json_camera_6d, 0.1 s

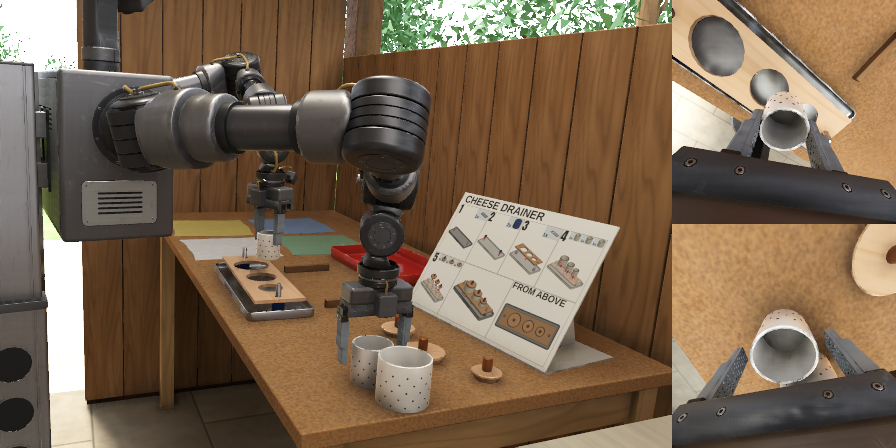R 61 215 1027, -6 98 19, 93 -2 36, 97. L -156 31 1410, -6 98 20, 73 18 -66, 52. Base. Camera 458, 6 -98 -19
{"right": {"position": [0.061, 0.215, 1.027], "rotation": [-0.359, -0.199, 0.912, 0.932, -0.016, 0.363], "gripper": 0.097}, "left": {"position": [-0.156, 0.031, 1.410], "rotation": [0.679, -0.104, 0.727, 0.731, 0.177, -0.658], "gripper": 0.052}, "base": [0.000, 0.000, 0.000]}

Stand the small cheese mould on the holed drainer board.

{"right": {"position": [0.061, 0.215, 1.027], "rotation": [-0.359, -0.200, 0.912, 0.932, -0.016, 0.363], "gripper": 0.097}, "left": {"position": [-0.144, 0.047, 1.368], "rotation": [0.680, -0.105, 0.726, 0.731, 0.173, -0.660], "gripper": 0.047}, "base": [0.000, 0.000, 0.000]}
